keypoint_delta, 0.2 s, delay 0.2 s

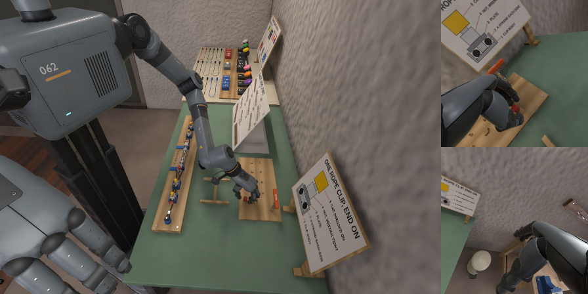R -164 262 106, 0 100 0, 88 0 -47, 96, tips 17 -13 122, 29 106 123, 6 107 125, -18 107 121. L 110 750 504, 0 100 0, -95 0 32, 27, tips 17 -26 124, 25 -68 125, 6 -69 124, -13 -40 67. Base. Camera 794, 1 68 73, 100 -2 0

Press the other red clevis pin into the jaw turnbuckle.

R500500500 L500500500511500497489500504t500494500i499506500m500504500r500501500 B500500500
